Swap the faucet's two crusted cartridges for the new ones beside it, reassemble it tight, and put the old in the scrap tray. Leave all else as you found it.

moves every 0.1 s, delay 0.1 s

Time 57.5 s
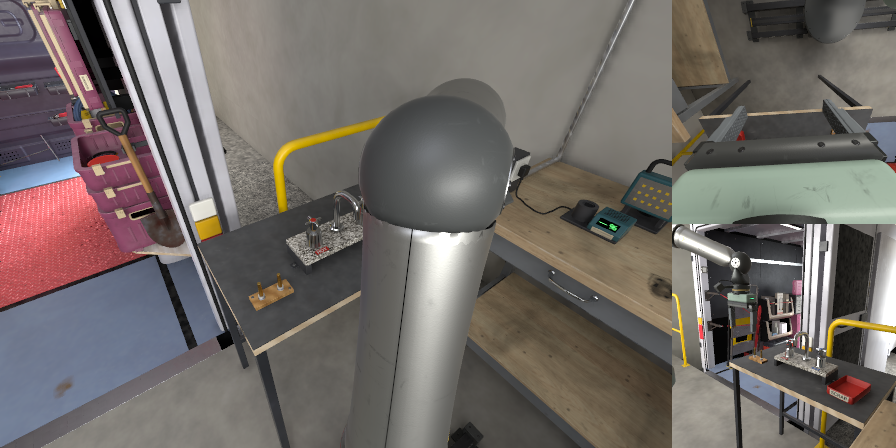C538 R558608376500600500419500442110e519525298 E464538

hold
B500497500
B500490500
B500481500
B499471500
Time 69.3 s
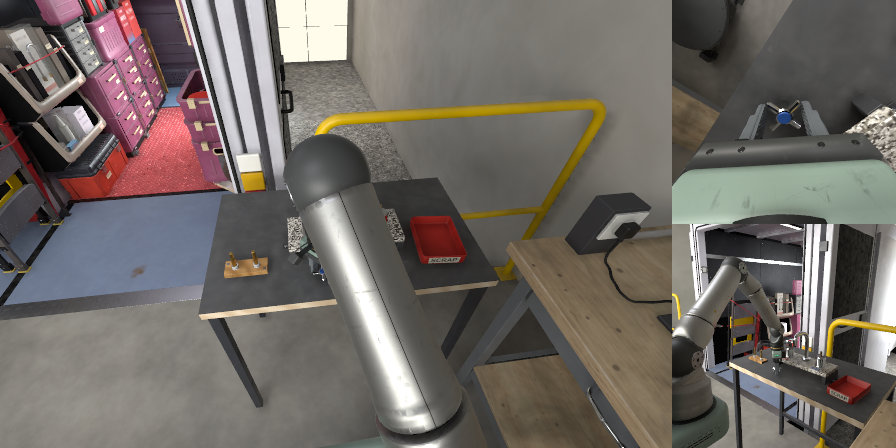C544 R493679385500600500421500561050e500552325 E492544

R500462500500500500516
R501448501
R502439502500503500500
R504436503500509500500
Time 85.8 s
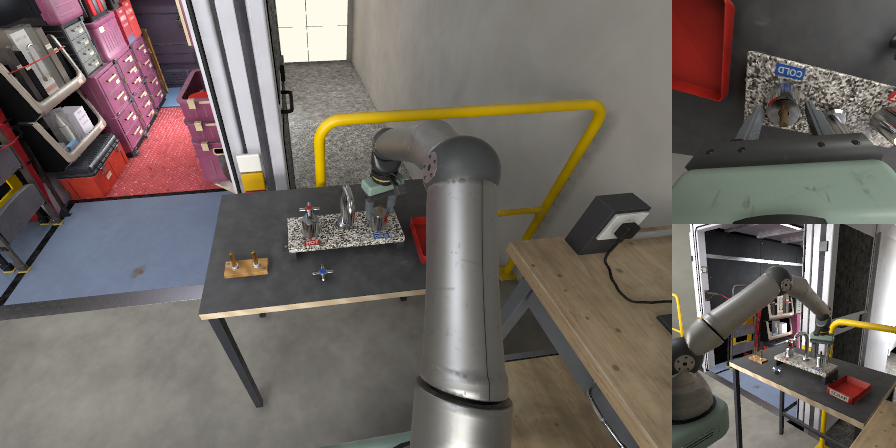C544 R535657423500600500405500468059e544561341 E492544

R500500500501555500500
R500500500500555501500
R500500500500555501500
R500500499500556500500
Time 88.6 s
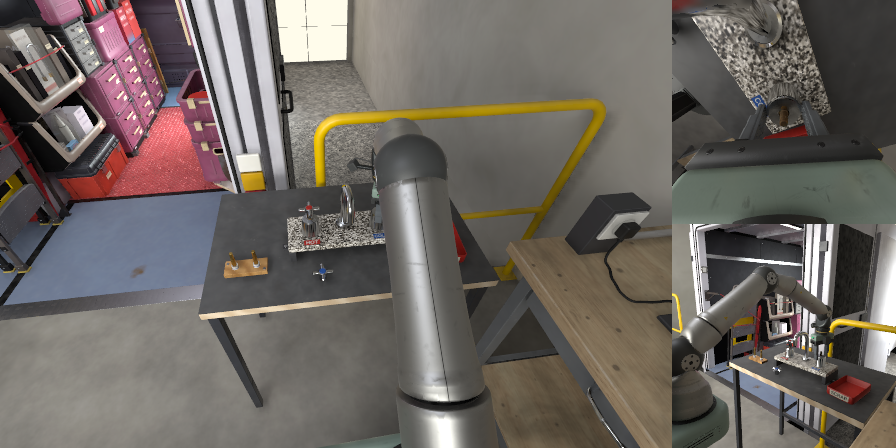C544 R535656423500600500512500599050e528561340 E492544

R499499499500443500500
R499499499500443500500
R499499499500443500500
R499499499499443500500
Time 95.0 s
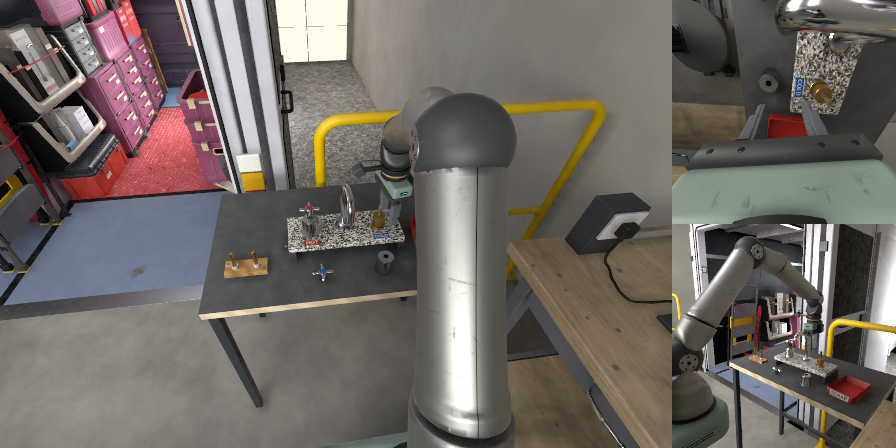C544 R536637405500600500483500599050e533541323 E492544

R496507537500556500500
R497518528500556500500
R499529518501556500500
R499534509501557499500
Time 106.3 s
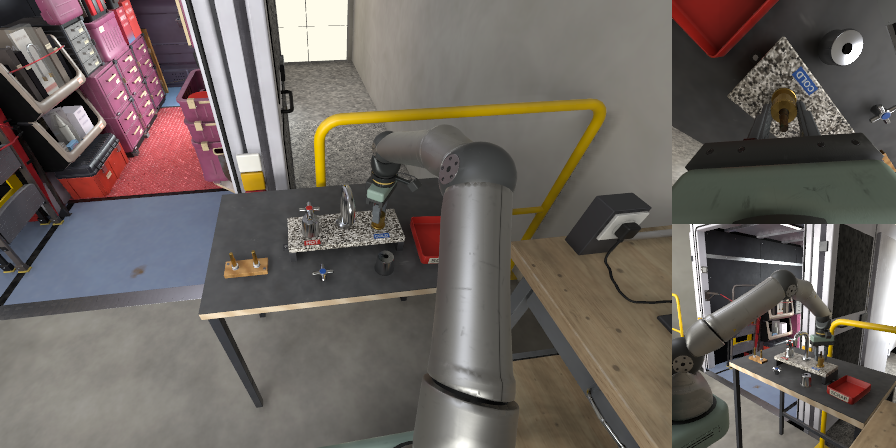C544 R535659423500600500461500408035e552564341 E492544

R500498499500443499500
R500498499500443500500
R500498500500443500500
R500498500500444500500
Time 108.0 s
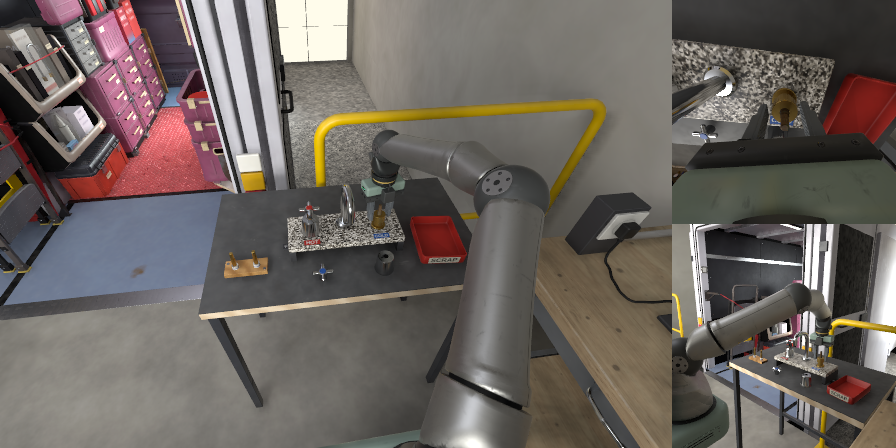C544 R535658423500600501595500532045e567574342 E492544

R500501500500511500500
R500502500500534500500
R500503500500550500500
R500502500500555500500
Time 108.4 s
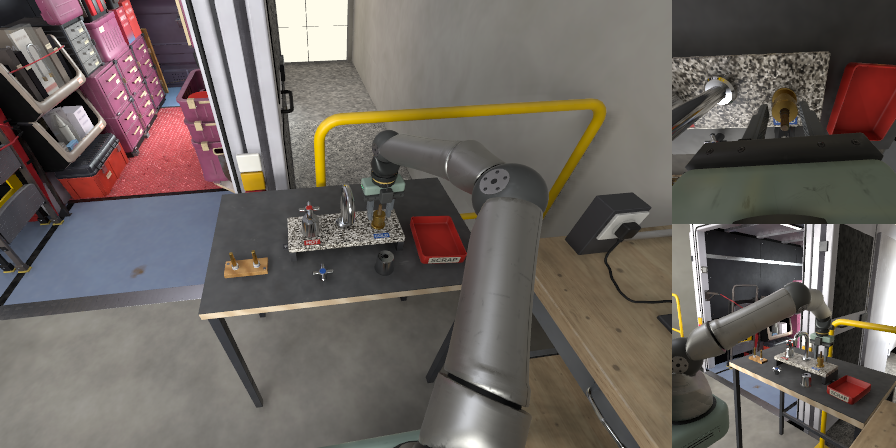C544 R535658423500600500600500508044e566573342 E492544

R500500499500556500500e491492499
R500499500500555500500
R500500500500555501500
R499500500500556500500
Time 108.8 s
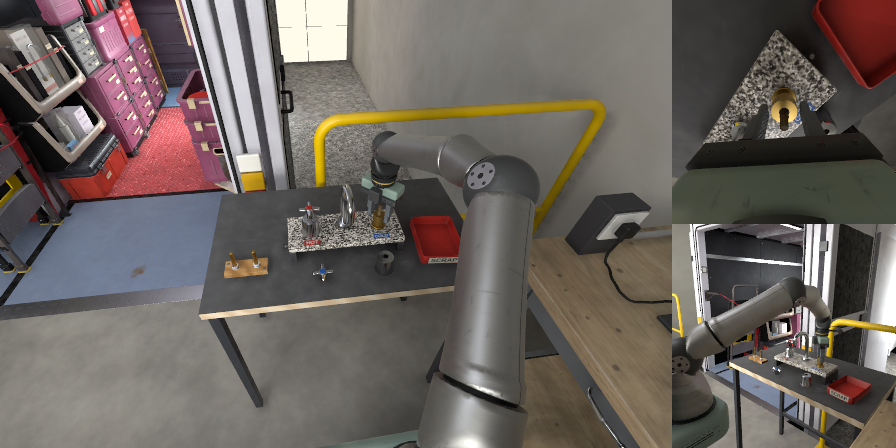C544 R535659423500600500572500430044e561569342 E492544

R501500499500556500500
R500500500500555500500
R500499500500555500500
R500500501500556500500
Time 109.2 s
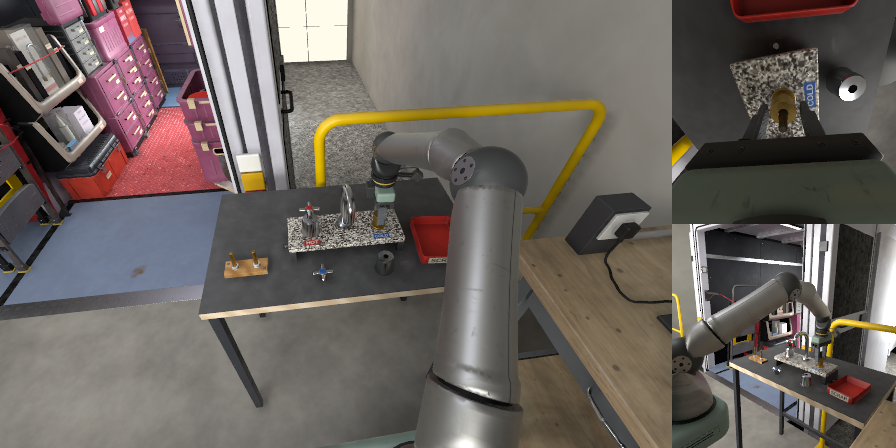C544 R535659423500600500494500400044e555566341 E492544

R500500500500556500500
R500500500500555500500e489496499
R500500500500555500500
R501500500500556500500
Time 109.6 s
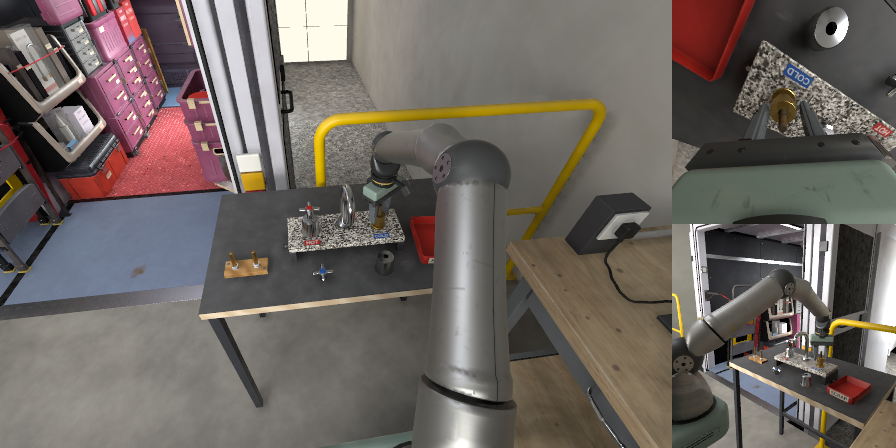C544 R534659423500600500420500439044e549563341 E492544

R499500500500556500500
R500500500500555500500
R500500500500555500500
R500500499500555500500
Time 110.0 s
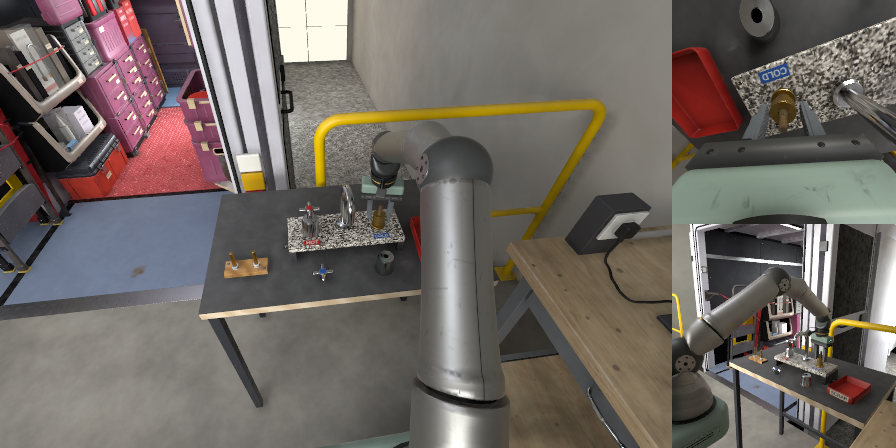C544 R535659423500600500401500511044e542562341 E492544

R500500500501555500500
R501500500501555500500
R500500500500556501500
R500500500500556501500
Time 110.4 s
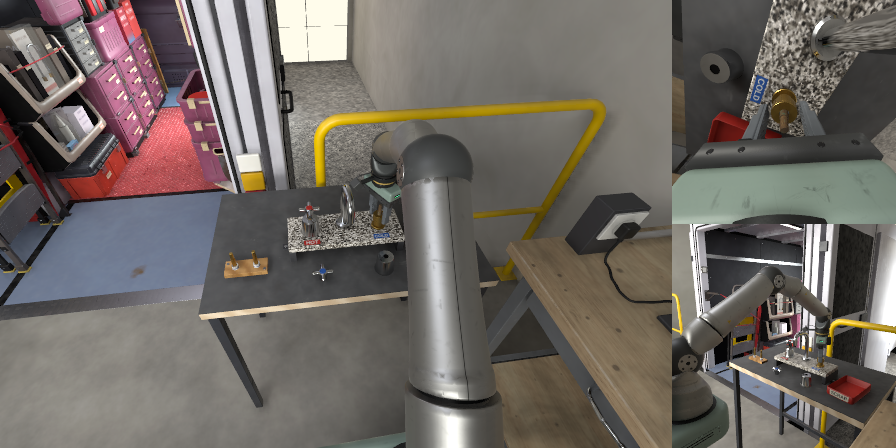C544 R535659423500600500452500588044e535561341 E492544

R500500500500555500500e488500500
R500500500500555500500
R500500500500555500500
R500500500500555500500
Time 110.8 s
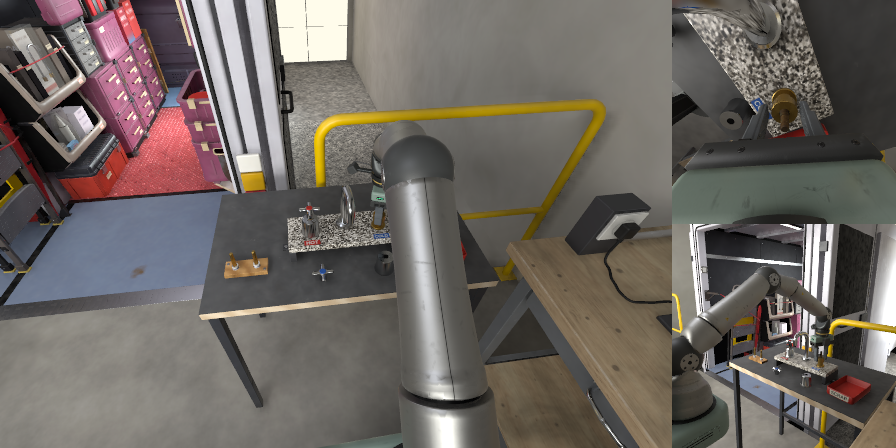C544 R535659423500600500535500594044e529561341 E492544

R500500500500556500500
R500500500500556500500
R499500500500548500500
R500500500500534500500
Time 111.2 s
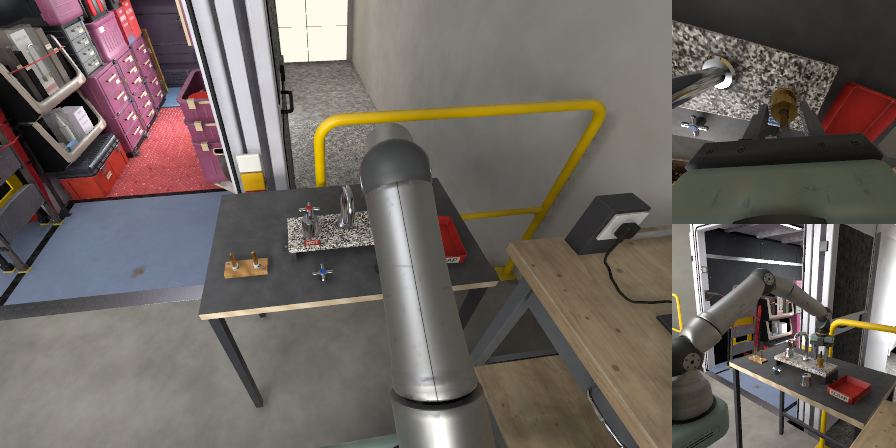C544 R535659423500600500594500534044e522563341 E492544

R501500500500519500460
R500500500500508500460
R500500500500502500464
hold
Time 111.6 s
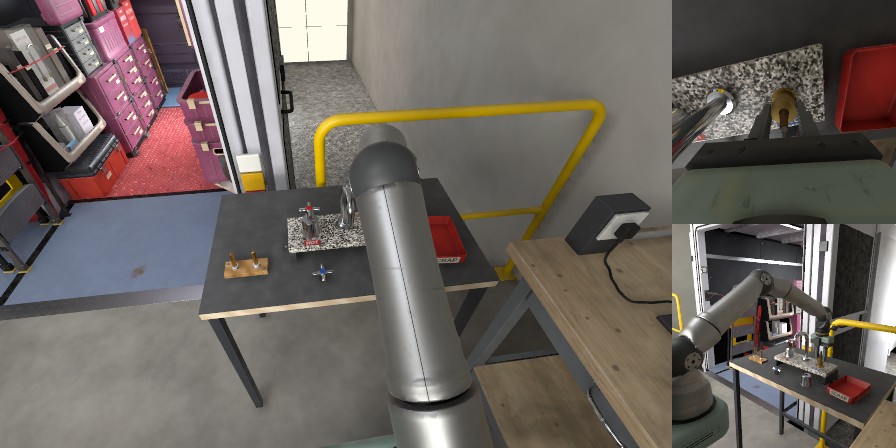C544 R535659423500600500600500500034e519564341 E492544

R500500500500488499500
R500500500500465499500
R500499500500449500500
R500499500500444500500
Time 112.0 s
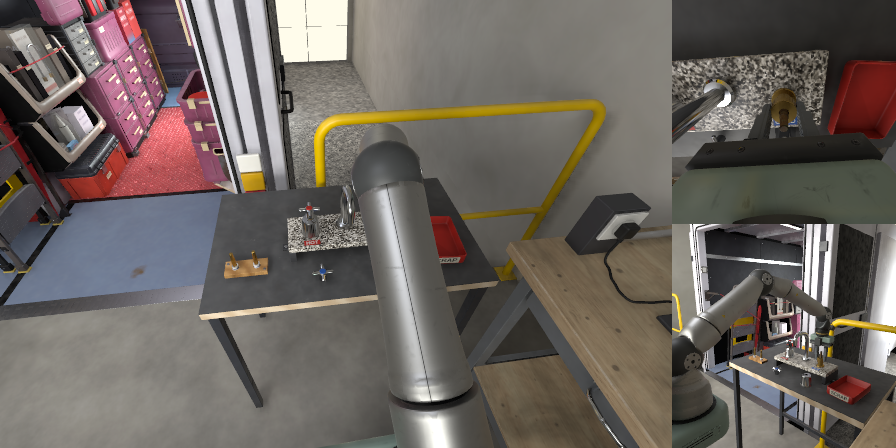C544 R535659423500600500597500525035e521563341 E492544

R500499500500443500500
R500499500500443500500e518496499
R500499500500443500500
R499499500500443500500
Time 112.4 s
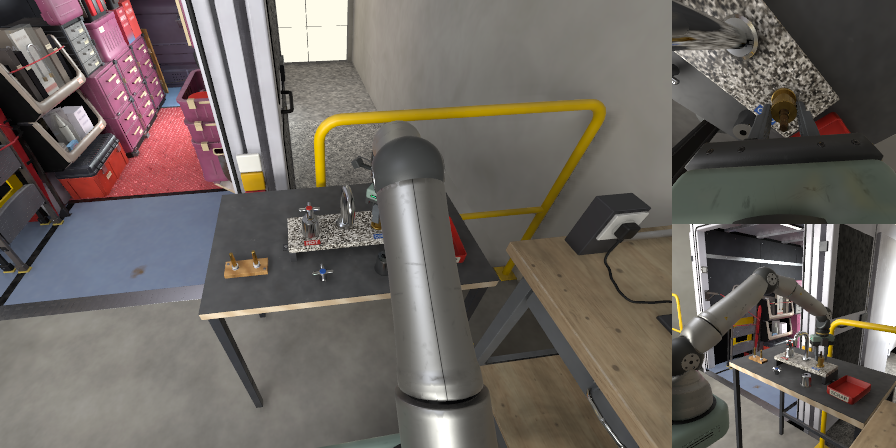C544 R535659423500600500543500590035e528562341 E492544

R499499499500443500500
R499499499500443500500
R499499499500443500500
R499499499500443500500
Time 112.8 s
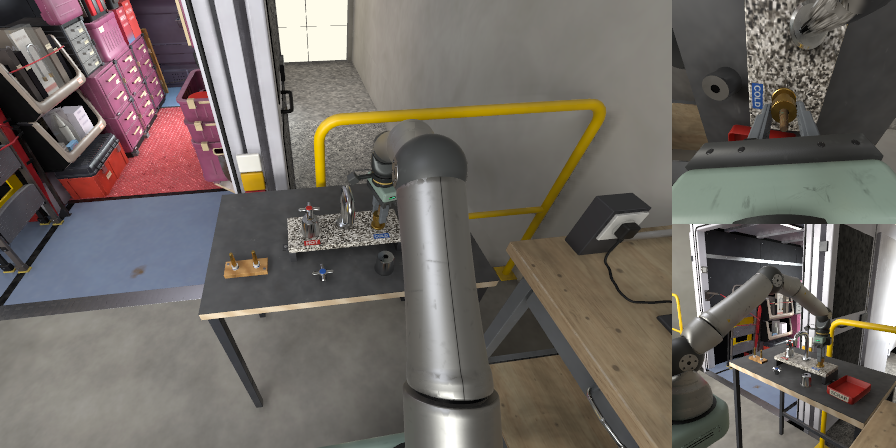C544 R535659423500600500458500591035e535561341 E492544

R499499499500444500500
R499499499500443499500e518502500
R499498499500443499500
R499498499499444500500
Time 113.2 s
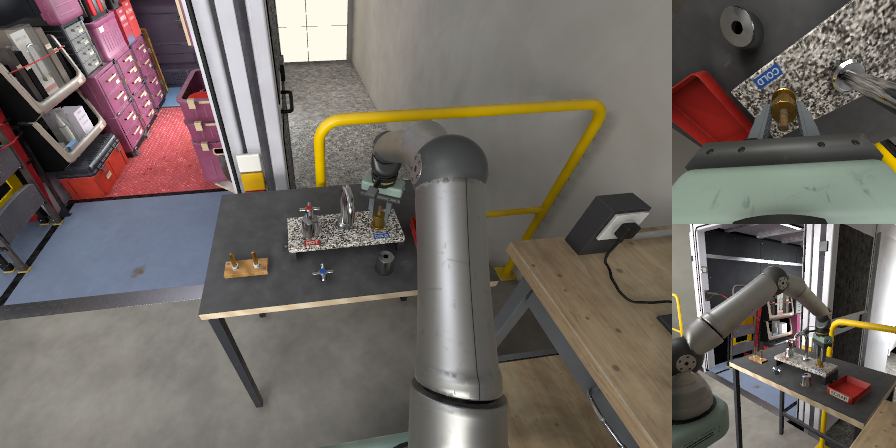C544 R535658423500600501403500526035e542561341 E492544

R499498499500443499500
R499498499500442499500
R499498499500443499500
R499498499500443500500
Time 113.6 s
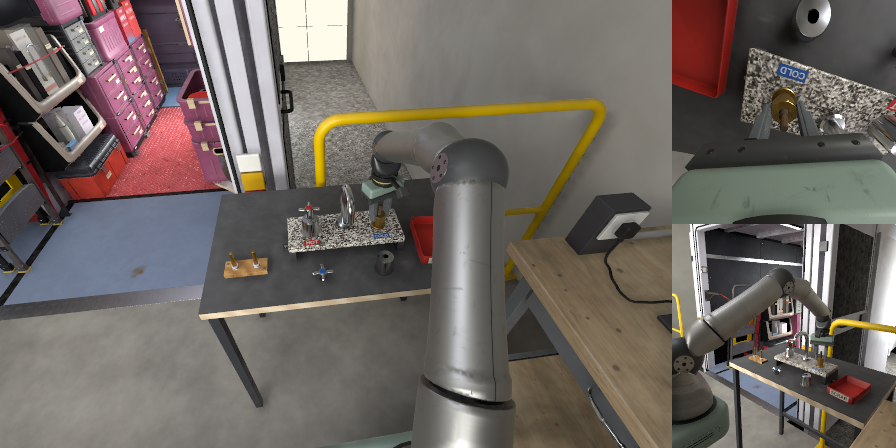C544 R535658423500600500419500442035e549563341 E492544

R499498499500443500500
R499498499500443499500
R499498499500443500500
R499498499500444500500
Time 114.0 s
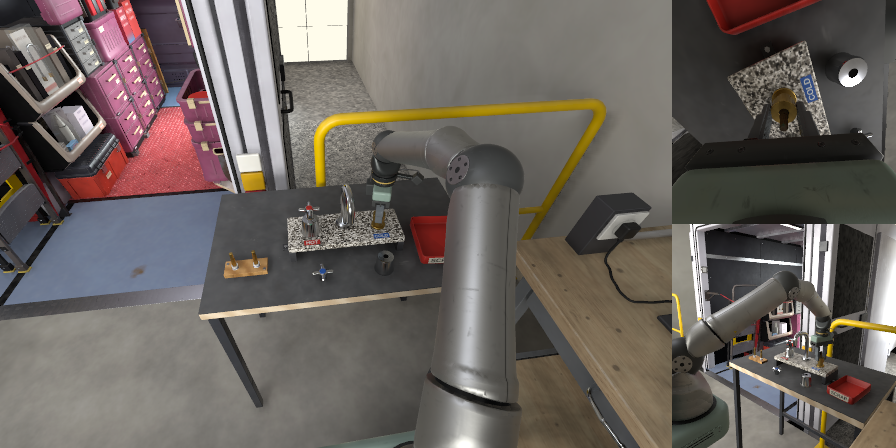C544 R535658423500600500493500400035e555565341 E492544

R499498500500443500500e515509501
R499498500500443500500
R499498500500443500500
R499498500500443500500
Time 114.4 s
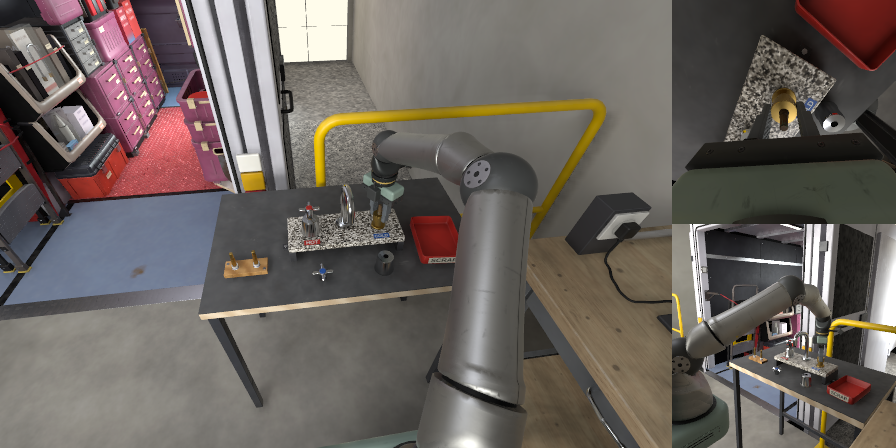C544 R535658423500600500572500431034e561569342 E492544

R499499499500443499500
R501501499500443499500
R500500500499455500500e511511501
R500500500499478501500
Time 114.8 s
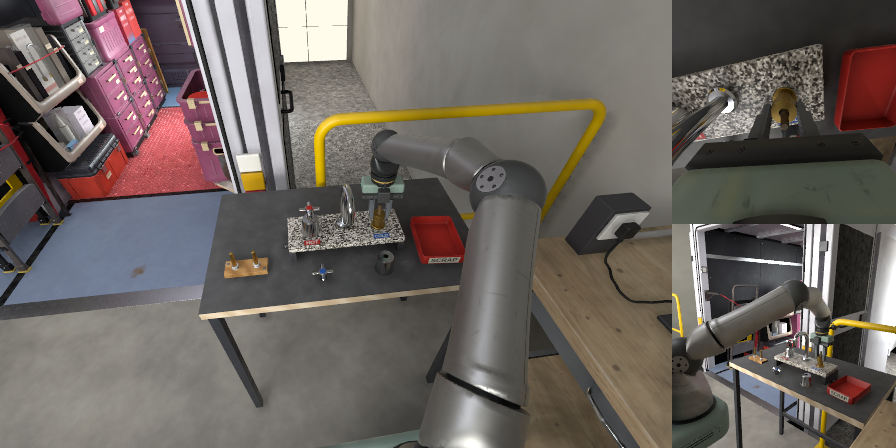C544 R535657423501600501599499512034e566572342 E492544

R500500500500494500500
hold
hold
hold
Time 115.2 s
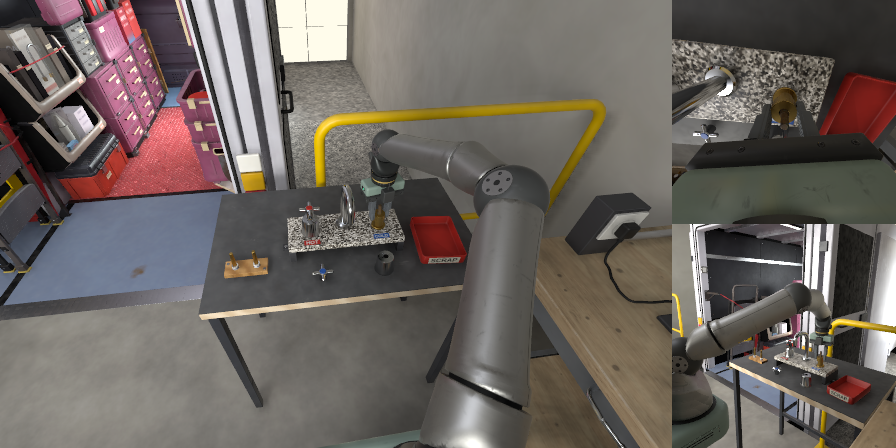C544 R535657423500600500595500532034e567574342 E492544

R500486500
R500472500500504500500
R500464500500522500500
R501463498500540501500
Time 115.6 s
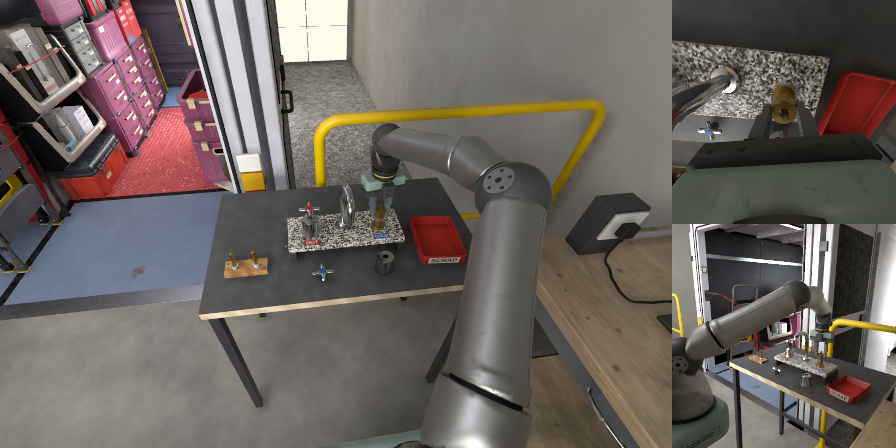C544 R535651423500600500596500529034e567571341 E492544

R505466492500549501500
R511472484500552500500
R519484474500553500500
R526495465500553500500
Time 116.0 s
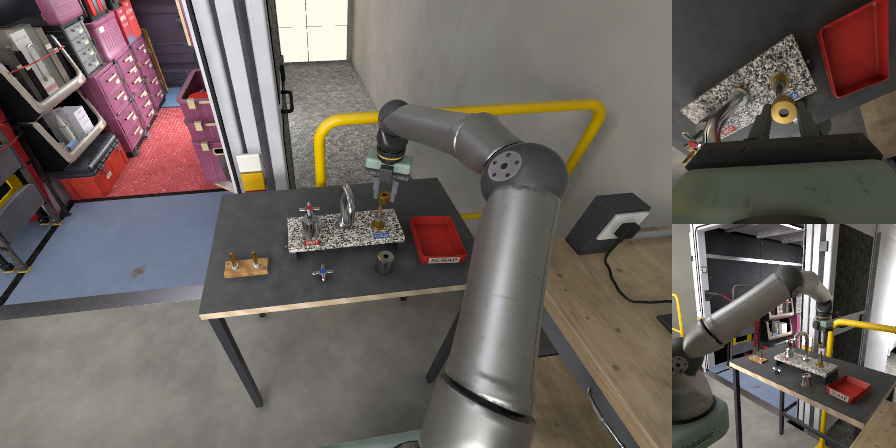C544 R537637419500600501592500460034e564560334 E492544

R529506461499553500500e509471468
R528515461499553500500
R525525465500553500500
R521532470500553500500
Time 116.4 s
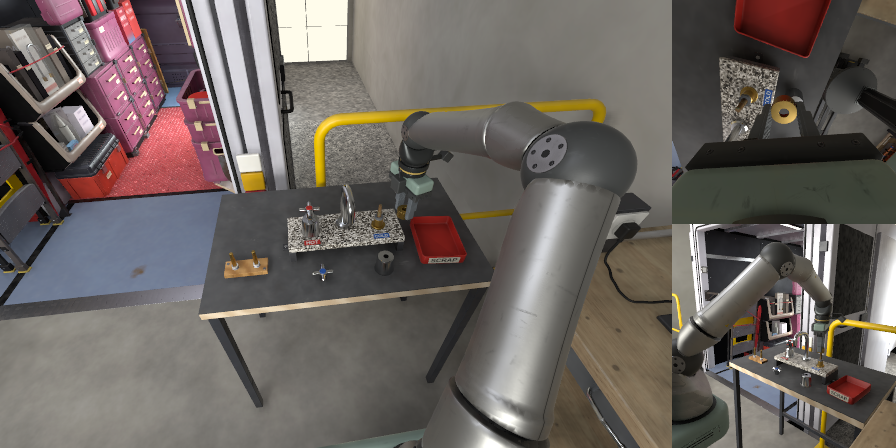C544 R549639403500600500533500406034e567546321 E492544

R517540476500553501500
R513545482500552501500
R508548488500552500500
R505548493499553500500
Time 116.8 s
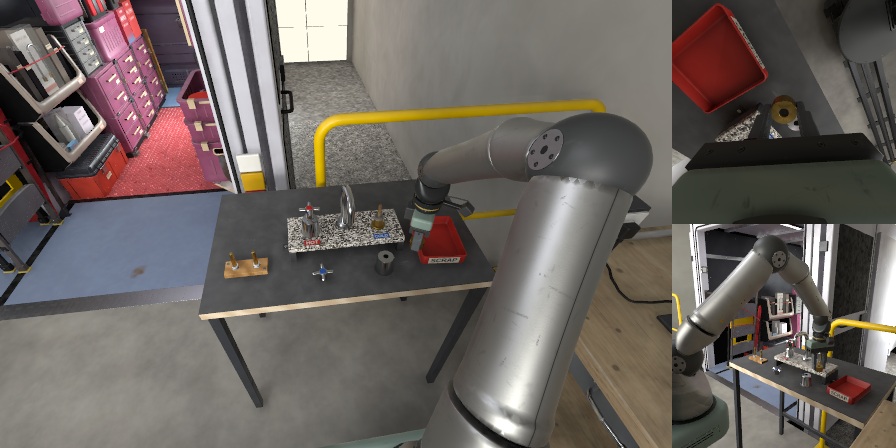C544 R557657392500600501454500411034e564544319 E492544

R503542496500553500500
R502534498500550500500
R500524499500534500500
R500516500500518500500
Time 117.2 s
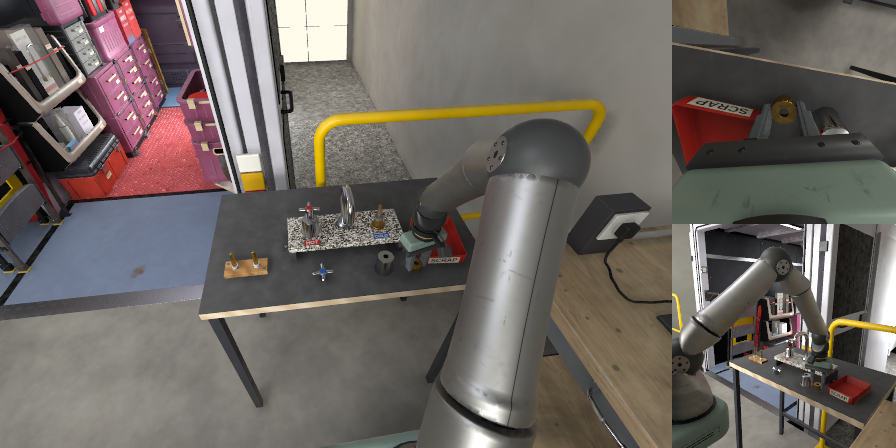C544 R558676389500600500404500472034e559550328 E492544

R500508500500507500500
hold
hold
R500501500500500500516
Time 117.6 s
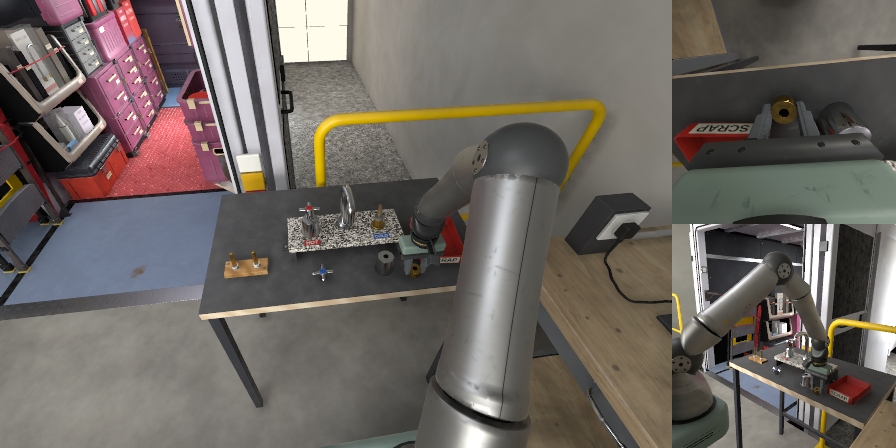C544 R558680389500600500401500488035e557552331 E492544

hold
hold
hold
R499498500
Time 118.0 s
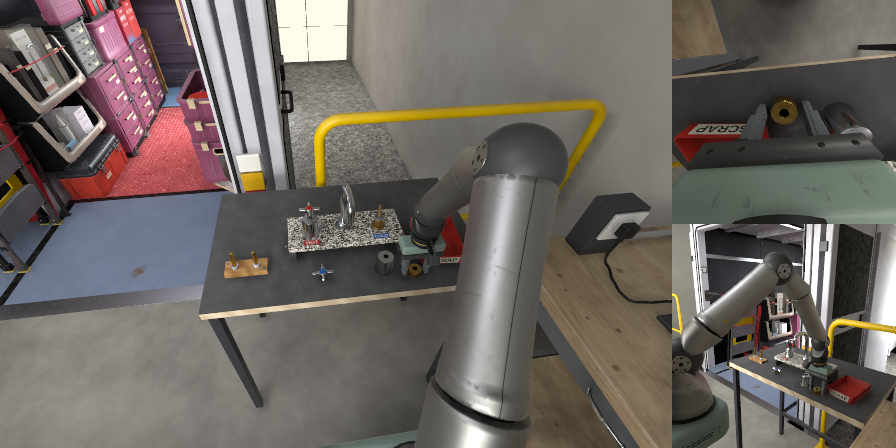C544 R558680389500600500401500488051e557552331 E492544

R499488500
R499474501
R497460506
R492452512500500500478
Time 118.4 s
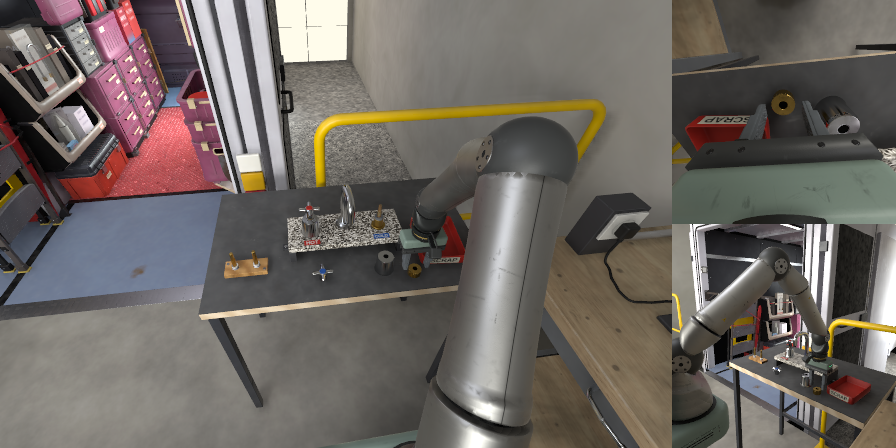C544 R558672390500600500401500488051e556549328 E492544

R485451520e493487488
R480454528
R476460534
R472466538
